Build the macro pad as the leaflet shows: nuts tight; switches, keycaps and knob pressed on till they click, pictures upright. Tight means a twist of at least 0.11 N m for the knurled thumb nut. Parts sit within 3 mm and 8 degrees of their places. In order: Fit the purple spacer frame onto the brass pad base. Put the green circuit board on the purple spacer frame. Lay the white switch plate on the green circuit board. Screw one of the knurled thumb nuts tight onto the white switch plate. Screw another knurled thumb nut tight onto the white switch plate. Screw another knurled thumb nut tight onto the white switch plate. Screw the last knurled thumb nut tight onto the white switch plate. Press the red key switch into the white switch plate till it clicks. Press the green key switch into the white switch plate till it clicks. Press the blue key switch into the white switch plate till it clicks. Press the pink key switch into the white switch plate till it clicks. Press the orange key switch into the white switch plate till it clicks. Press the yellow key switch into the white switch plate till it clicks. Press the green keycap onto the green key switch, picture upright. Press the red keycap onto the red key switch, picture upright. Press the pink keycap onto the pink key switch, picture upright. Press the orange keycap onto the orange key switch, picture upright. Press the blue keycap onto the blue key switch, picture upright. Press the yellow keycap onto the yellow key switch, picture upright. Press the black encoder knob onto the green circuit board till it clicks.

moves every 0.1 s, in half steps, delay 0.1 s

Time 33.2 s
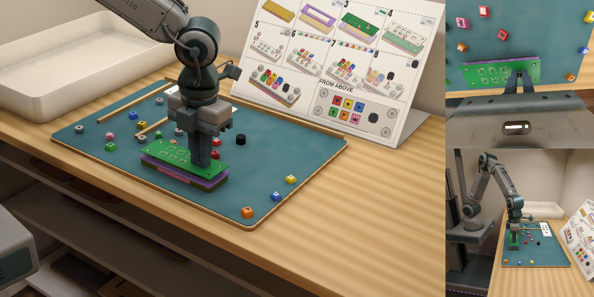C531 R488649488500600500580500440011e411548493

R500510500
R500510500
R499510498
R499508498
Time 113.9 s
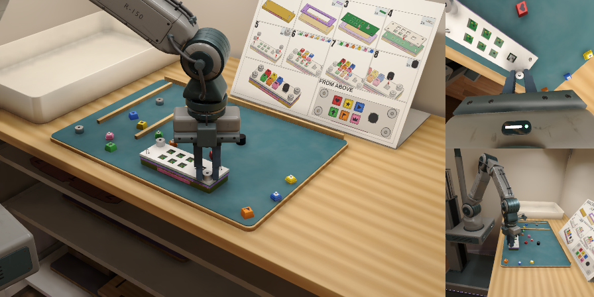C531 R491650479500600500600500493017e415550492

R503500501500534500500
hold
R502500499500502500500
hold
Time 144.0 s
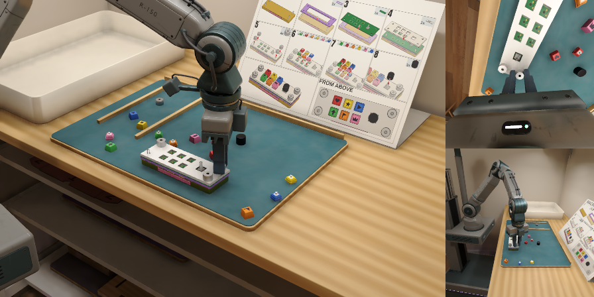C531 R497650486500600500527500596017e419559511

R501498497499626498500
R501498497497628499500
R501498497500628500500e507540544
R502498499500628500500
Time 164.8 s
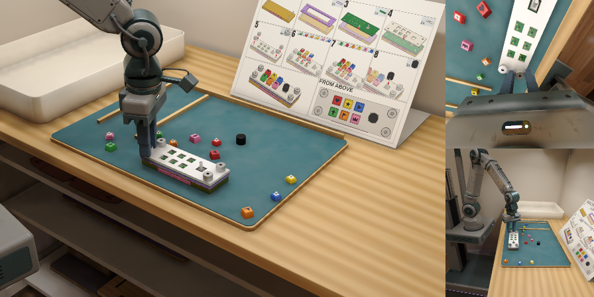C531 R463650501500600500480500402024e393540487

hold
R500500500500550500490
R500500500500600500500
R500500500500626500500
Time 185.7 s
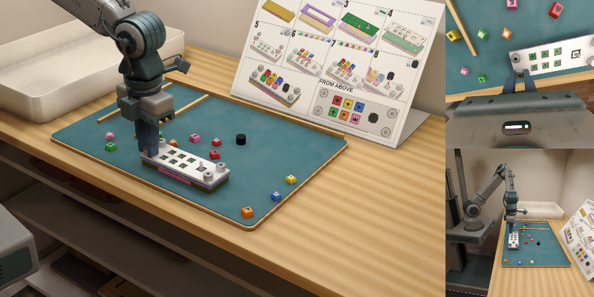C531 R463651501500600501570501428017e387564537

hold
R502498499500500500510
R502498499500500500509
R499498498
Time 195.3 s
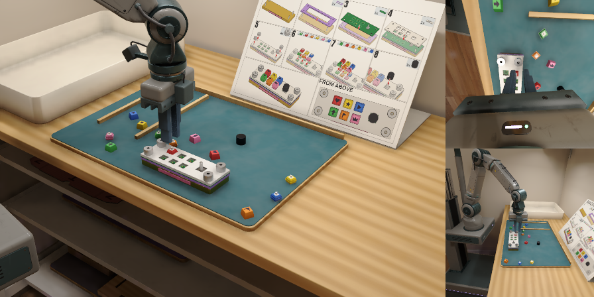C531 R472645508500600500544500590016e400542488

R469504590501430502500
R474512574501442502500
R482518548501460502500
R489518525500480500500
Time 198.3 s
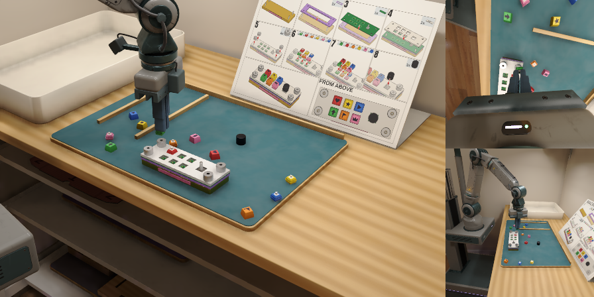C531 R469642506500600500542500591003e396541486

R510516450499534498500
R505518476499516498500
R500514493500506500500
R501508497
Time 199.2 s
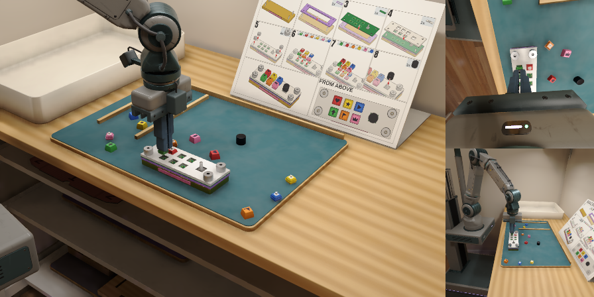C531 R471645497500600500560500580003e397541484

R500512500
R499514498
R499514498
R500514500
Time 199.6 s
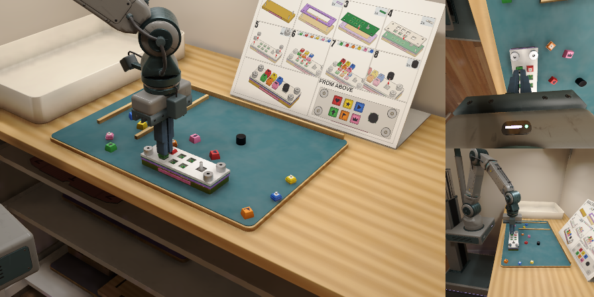C531 R471648497500600500560500580003e398541485

R500514500
R500514500
R498516501
R498518501
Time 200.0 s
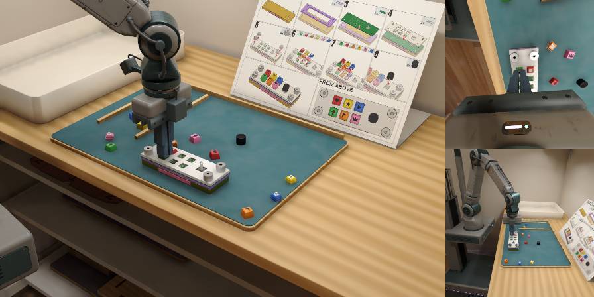C531 R471649497500600501560499580003e399542485

R500512500
R500506500498500501500
R500504500
R500500500
hold
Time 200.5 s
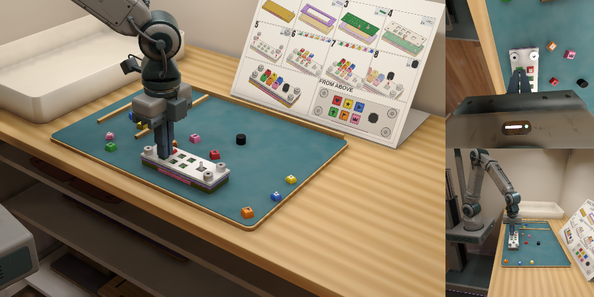C531 R471649497500600500560500580003e399542485

hold
R500500500500500500513
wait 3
R500498500
R503488498500502500500
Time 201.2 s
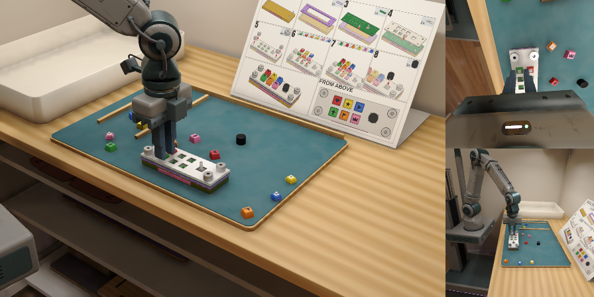C531 R471649497500600500560500580016e399542485

R515478494500504500500
R547478477500508500500
R578486463500514500500
R602496452500520500500
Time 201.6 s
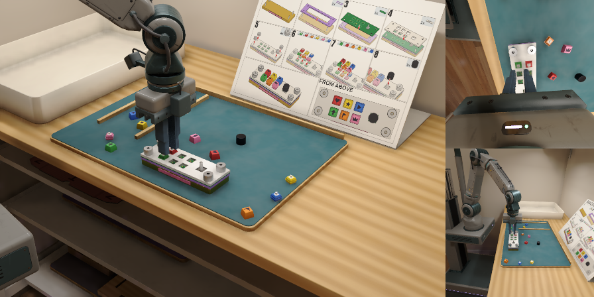C531 R475645495500600500563500578016e400542485

R610500447499522498500
R614500445499522498500
R614500445500520500500
R610500447500520500500
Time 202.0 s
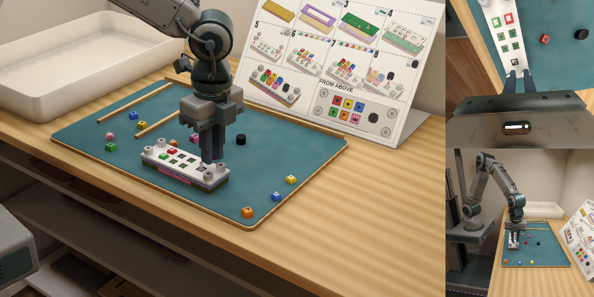C531 R496645484500600500573500568016e416550488

R605504450499520498500
R590512459499518498500
R568520469501514497500
R540522481
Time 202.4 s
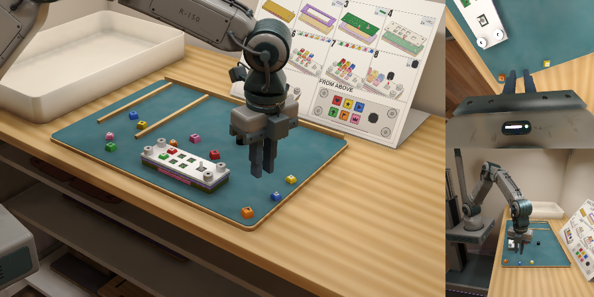C531 R517645474499600500582501557016e434562486

R517518493
R505512497500500500500
R502508499
R502504499
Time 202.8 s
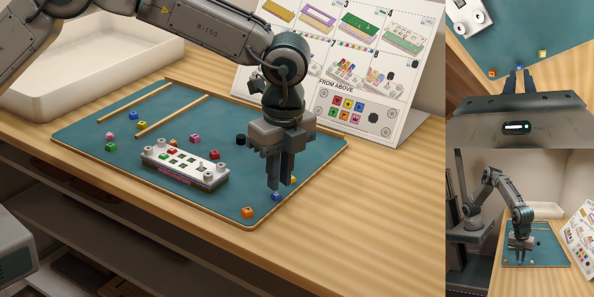C531 R522649471500600500584500555016e439566485

hold
hold
hold
R497508499500502500500
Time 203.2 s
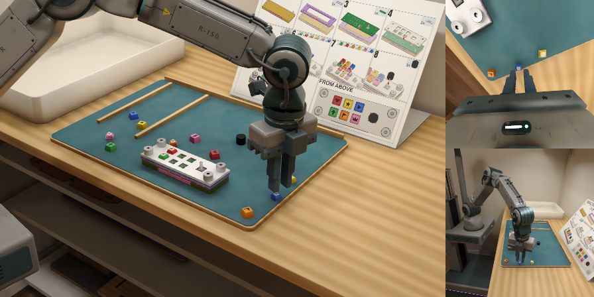C531 R523650471500600500584500555016e439567485

R495516499
R496520498
R497516499
R500510500
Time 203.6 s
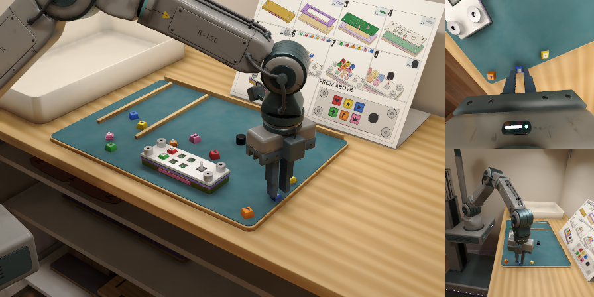C531 R522653471500600500584500554016e440567485

R500504500
hold
hold
R500500500500500500484
hold
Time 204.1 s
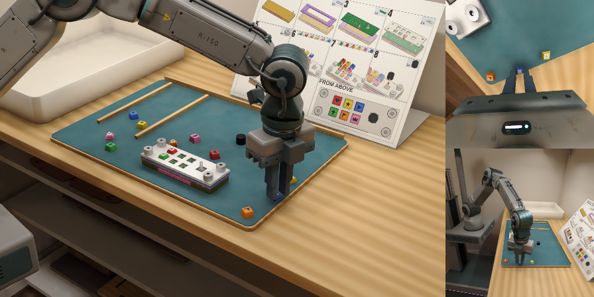C531 R522654471500600500584500554016e440567485

hold
hold
R498492501
R495476503500498500500
R478458513500494500500
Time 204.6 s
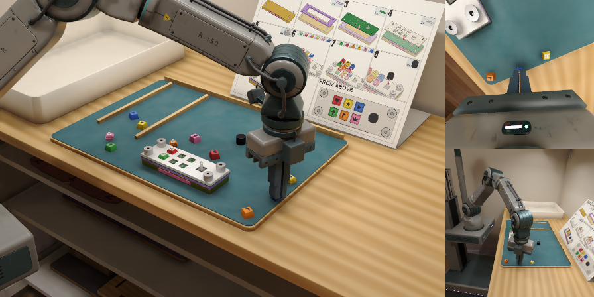C531 R522653471500600500584500554003e440567485

R450442529500486500500
R420446549500480500500
R399464561500474500500
R392486566500472500500
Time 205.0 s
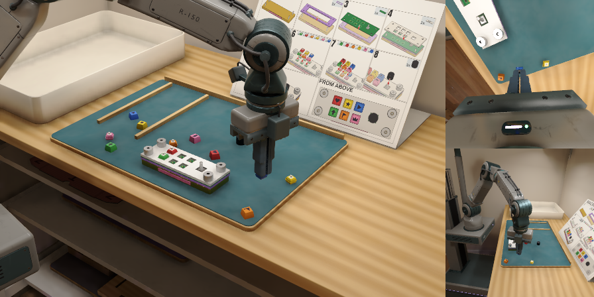C531 R513644477500600500579500561003e430558487

R390496565500472500500
R398500560499474503500
R415504550499478503500
R443510533501484502500
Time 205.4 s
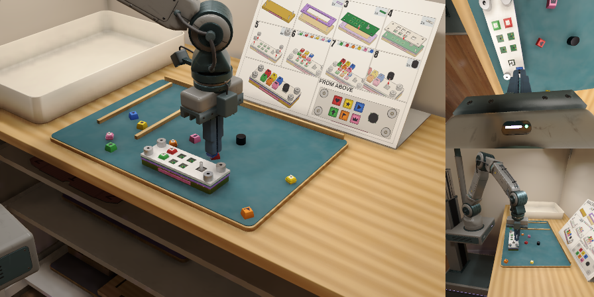C531 R491642490501600500566500575003e411547488

R472514516
R495516503
R502512499
R502508499
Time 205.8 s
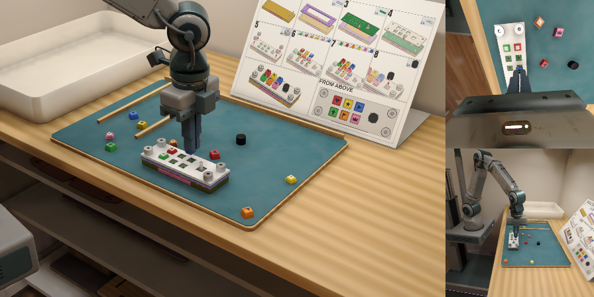C531 R484645495500600500561500580003e407545488

R500502500
hold
hold
R499504498
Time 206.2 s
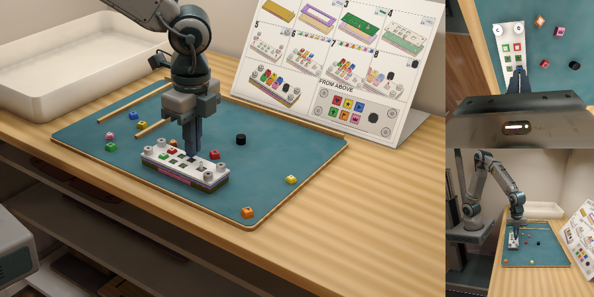C531 R484646494500600500561500580003e407545488

R499508498
R499512498
R500512500
R500514500
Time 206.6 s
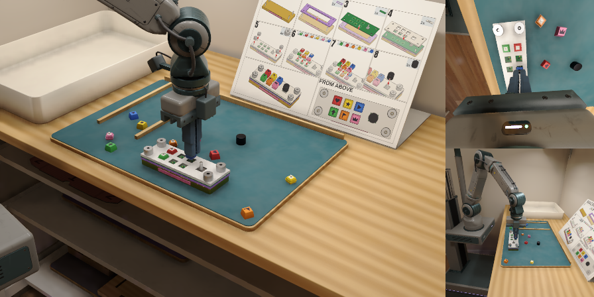C531 R484647494500600500561500580003e408545488

R500514500
R500514500
R500514500
R499516498
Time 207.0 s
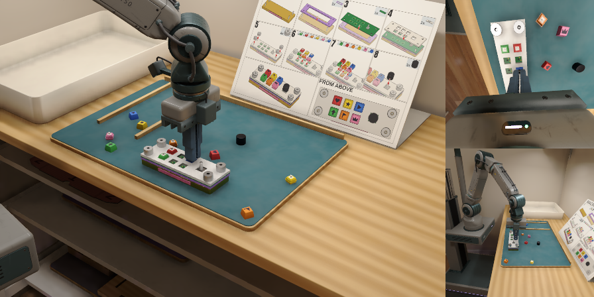C531 R484649494500600500561500580003e409546488

R499518498498500501500
R499512498
R500506500
R500502500
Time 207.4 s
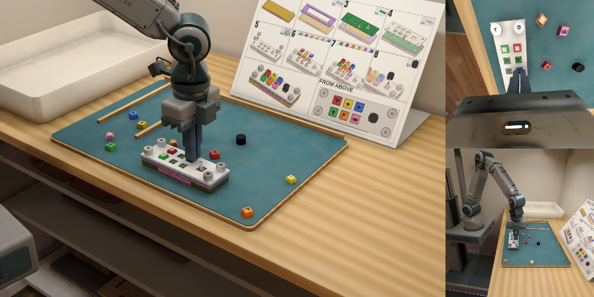C531 R484649494500600500561500580003e409546489

R500500500
hold
hold
R499500498500500500513
hold
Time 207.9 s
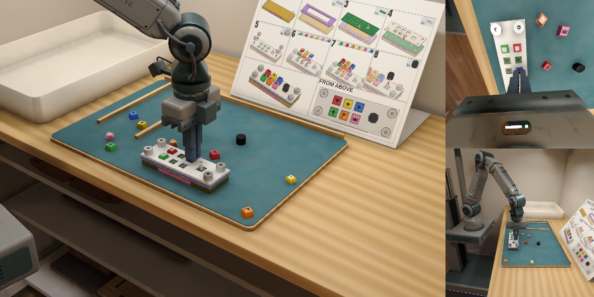C531 R484649494500600500561500580003e409546489

hold
hold
R499492503
R499480503
R480476514500490500500
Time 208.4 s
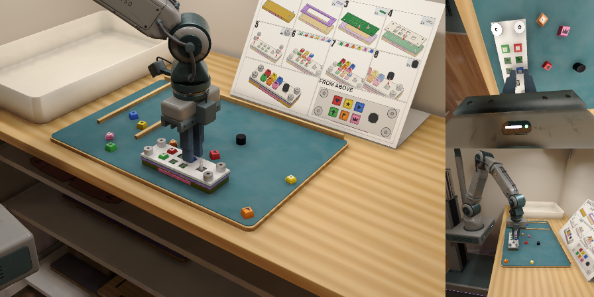C531 R484649494500600500561500580016e408546488

R449486535500476500500
R420496557500462500500
R407500566500456500500
R403500568500454500500
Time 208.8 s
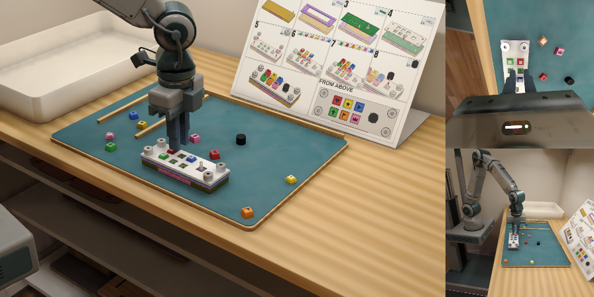C531 R475646501500600500548500587016e401542487

R402500569500454500500
R403500568501454502500
R407500566501454502500
R416504559501460502500
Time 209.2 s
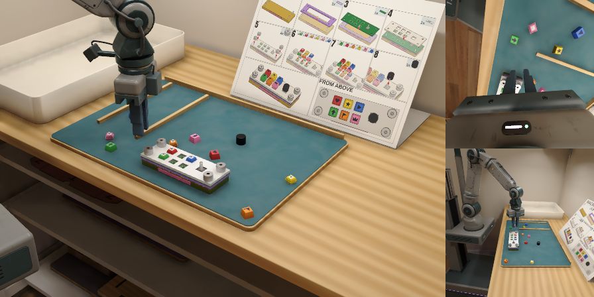C531 R456646515501600500518500598016e389539484

R431512548500468500500
R454518532500478500500
R477518516
R492514507499496503500
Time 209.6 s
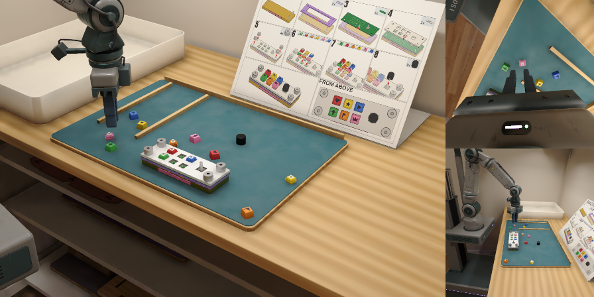C531 R441648525501600500494500600016e384538483

R497510502
R498506501
hold
hold
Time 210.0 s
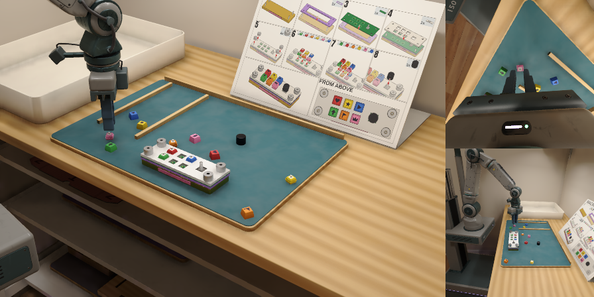C531 R440650526500600499492501600016e385538484

R503508501
R504516502502500499500
R504522502
R500518500
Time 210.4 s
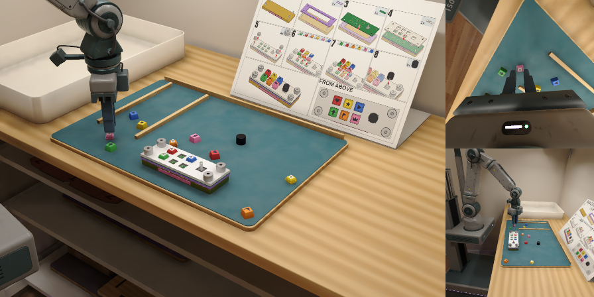C531 R441652526500600500492500600016e386539485

R500510500
R500504500
hold
hold
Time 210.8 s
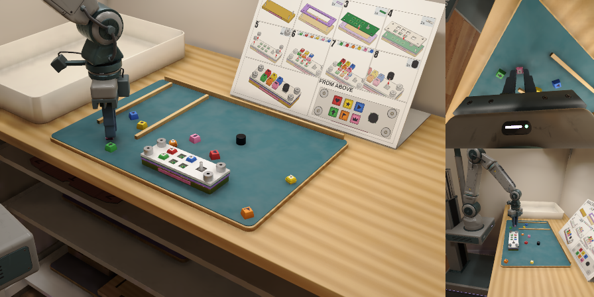C531 R441654526500600500492500600016e387539486

R500500500500500500484
hold
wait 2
R502496499
R503486498500502500500
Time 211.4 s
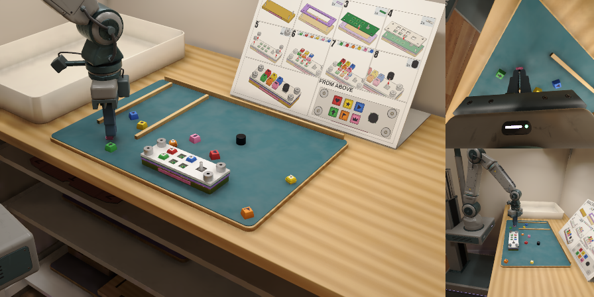C531 R441654526500600500492500600003e387539486

R509470492500506500500
R527454475500514500500
R550446455500526500500
R572458437500536500500
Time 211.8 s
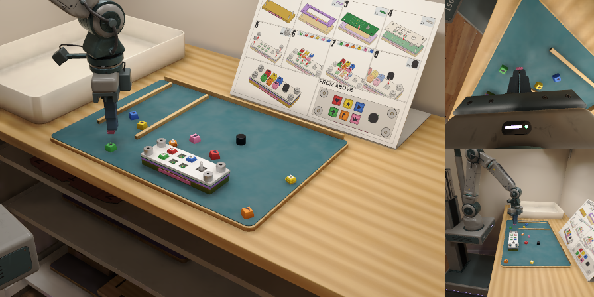C531 R443649524500600500497500600003e385538483

R584476425498544501500
R590492420498546501500
R591498419499548498500
R590500420499546498500
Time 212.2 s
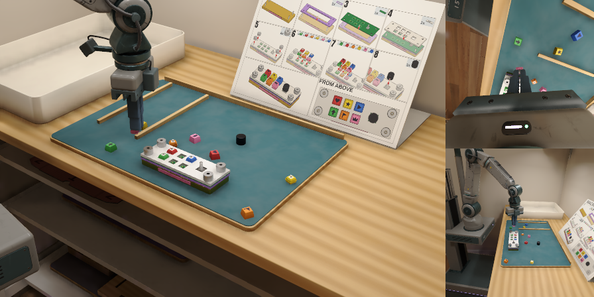C531 R459643510499600500525500597003e389539482

R585502424499544498500
R573504434500538500500
R556506449500530500500
R535510468499518498500
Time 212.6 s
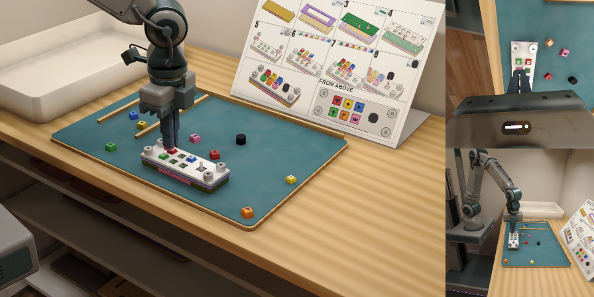C531 R476643494500600500553500585003e400542484

R517512485499508498500
R506510494
R503506498500502500500
hold
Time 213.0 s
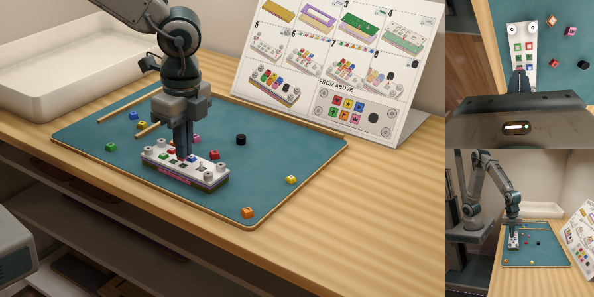C531 R480645490500600500560500580003e404543485

hold
hold
R500504500
R500508500
R497512499
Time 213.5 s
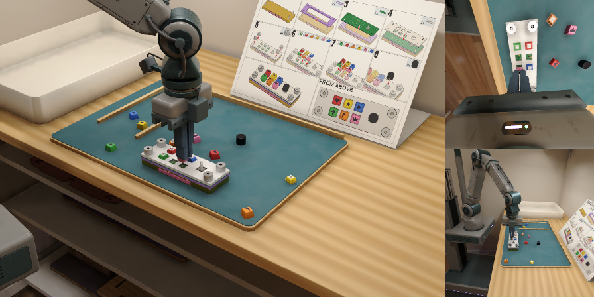C531 R481645490500600500561500579003e404544486

R497514499
R500514500
R500514500
R500514500
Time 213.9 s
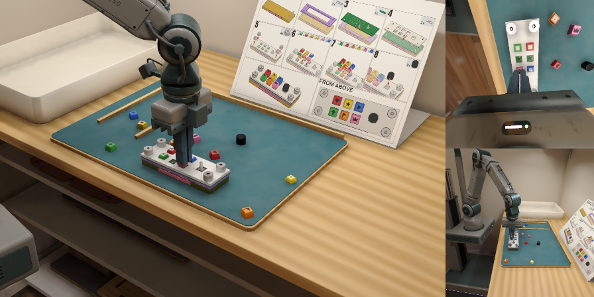C531 R480648489500600500561500579003e405544486

R500512500
R500514500
hold
R500510500
R500504500
R500500500
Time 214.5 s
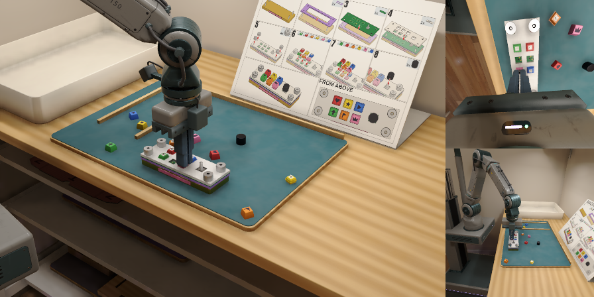C531 R481649490500600500561500579003e406544486

R500498500
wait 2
R500498500500498500513
hold
R500498500500500500500
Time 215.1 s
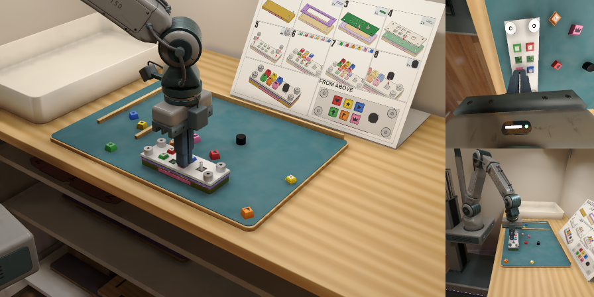C531 R481649490500600500561500580004e406544486

hold
R499492503500502500500
R498480508500506500500
R492474530500522500500
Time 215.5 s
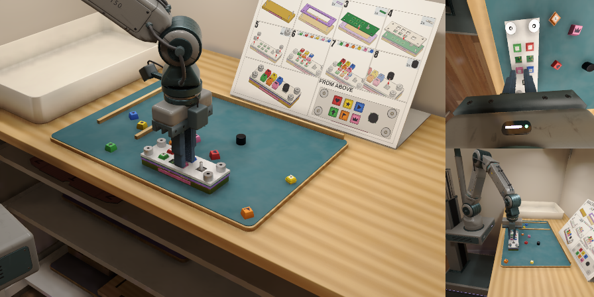C531 R480648490500600500561500579016e406544486

R482478564500548500500
R474488594500568500500
R471494608499578498500
R473506597499572498500
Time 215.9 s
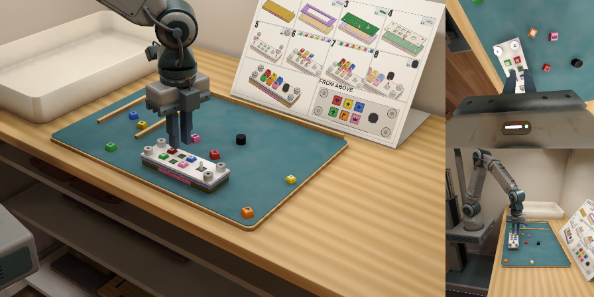C531 R477644501500600500581500559016e402543489

R478518573500556500500
R488526542500534500500
R495526519500516500500
R499518505
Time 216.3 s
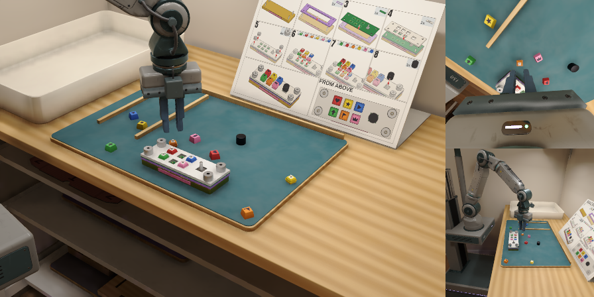C531 R473647517500600499597500523016e400544496

R500512500
hold
R499504498
hold
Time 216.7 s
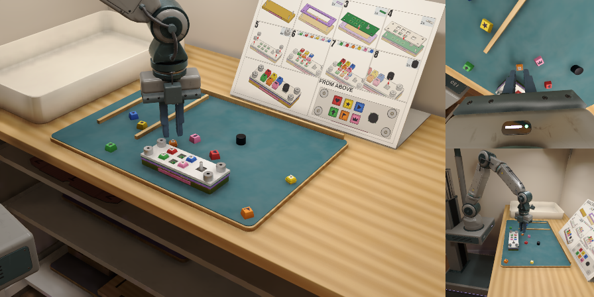C531 R473650518500600500598500520016e401545497

R500500500
hold
R500504500
R502514499
R502520499
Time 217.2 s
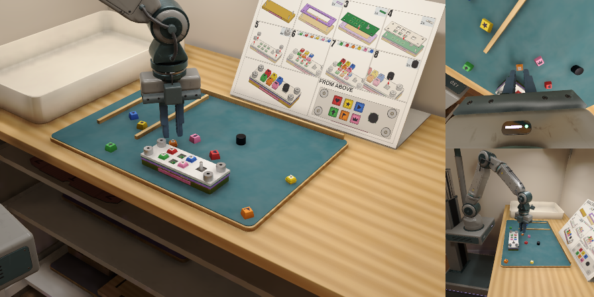C531 R473650518500600500598500521016e401545497

R500518500
R500512500
R500506500
hold
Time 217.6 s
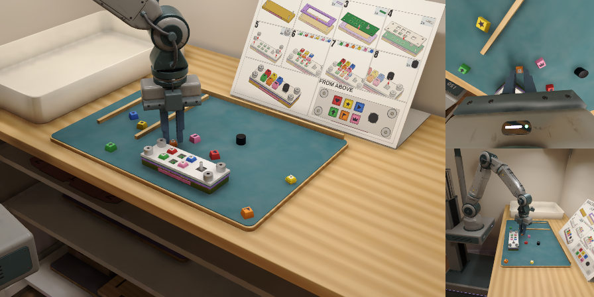C531 R473654517500600500598500521016e403546498

hold
R500500500500502500484
hold
hold
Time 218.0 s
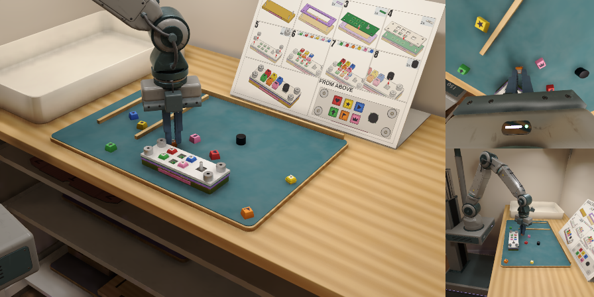C531 R473654517500600500598500520003e403546498

hold
R500498500
R501486497500498500500
R500468493500492500500
R503446473501476502500
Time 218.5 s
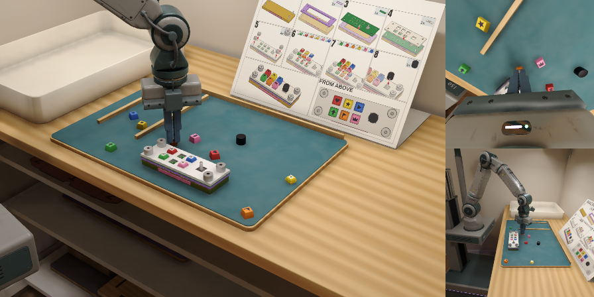C531 R473652517500600500598500521003e403546498

R506434450501458502500
R511448424503436501500
R512474410500424500500
R510500415500428500500
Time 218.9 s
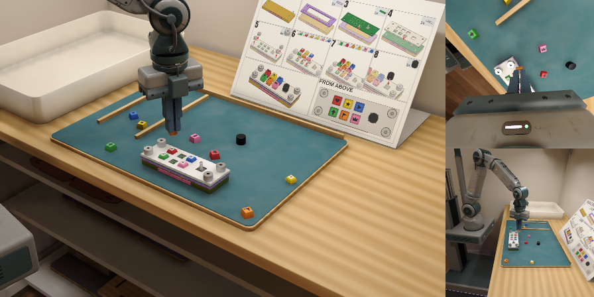C531 R475641506500600501585500552003e399542490

R507514433500442500500
R503520459500464500500
R502518480500484500500
R501512495500494500500
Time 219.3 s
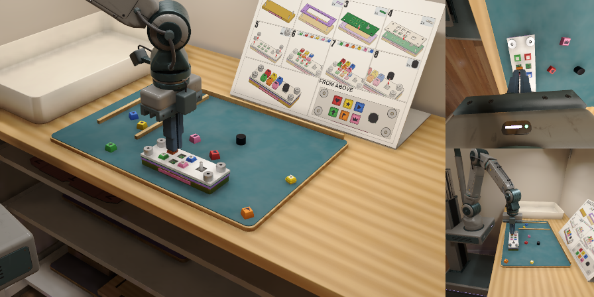C531 R476644493500600501562499578003e400542485

R500508500
R500504500
hold
hold
